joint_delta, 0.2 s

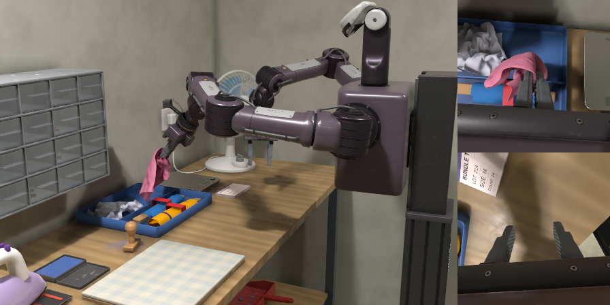R joints 124 47 -116 114 -70 27 40, 438 -158 947, -5 20 -98, -89 -46 -5, 52. L joints 97 15 -84 71 -75 -26 -42, 688 33 995, 61 -3 -79, -5 -100 0, 3. Torso joints 647. Base. Camera -156 1450 1405, 39 -89 -24, -92 -40 -1

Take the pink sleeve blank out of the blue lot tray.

R485520512501519501552498 L558528470571491526560501 B500500500
